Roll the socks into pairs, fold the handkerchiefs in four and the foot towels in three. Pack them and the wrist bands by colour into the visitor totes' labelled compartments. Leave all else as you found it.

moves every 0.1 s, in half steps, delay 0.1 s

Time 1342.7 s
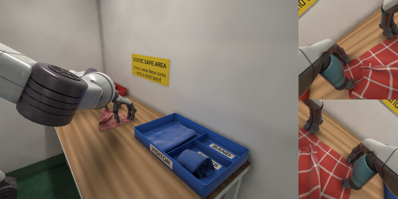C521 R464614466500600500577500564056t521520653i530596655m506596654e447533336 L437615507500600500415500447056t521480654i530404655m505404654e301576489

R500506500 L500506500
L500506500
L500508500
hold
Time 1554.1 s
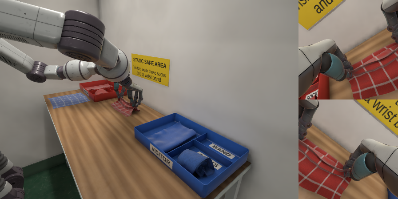C521 R477604499500600500573500568000t522547654i531562655m506559654e452503374 L446604536500600501421501438000t520453654i530438655m505440654e310559525

R500470500500502500500 L502470502498502500500
R498466500 L502464502
R498460500498504502500 L502460502500504500500
R500456500 L502458502e506480517
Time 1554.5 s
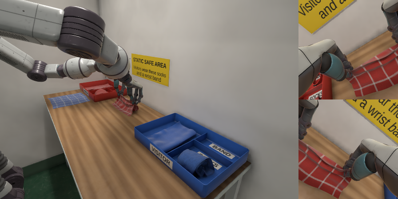C521 R477598498500600500574500567000t522547654i531562655m506559654e452500373 L447597537501600500421501439000t520453654i530438655m505440654e311557526

R500456500500504500500 L502458502500504502500
R498458498e505474495 L502458502
R500458498e507472495 L502458500498504500500
R500456500500502502500e504472497 L504456502
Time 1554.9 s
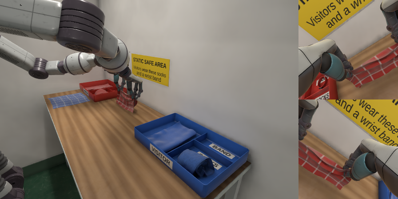C521 R477588498500600500575500566000t522547654i531562655m506559654e454494371 L447588537500600501419500441000t520453654i530438655m505441654e312553530

R498458500498504502500 L502458502498504500500
R500454500 L503456504
R498462500500502500500 L502460502500502502500
R500468500500502500500 L502468500500502502500
